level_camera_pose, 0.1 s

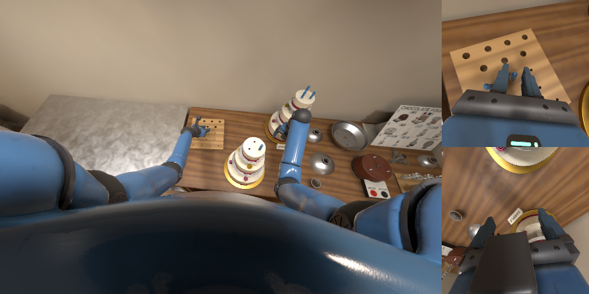R 349 743 389, 0 100 0, -68 0 73, 94. L -103 890 563, 40 71 58, 82 0 -57, 30. Base. Camera 979, 0 90 43, 100 0 0
R587686347500600500432500573094 L474722391540571558582500443030 B500500500

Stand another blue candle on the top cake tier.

L474726391540571558582500443008
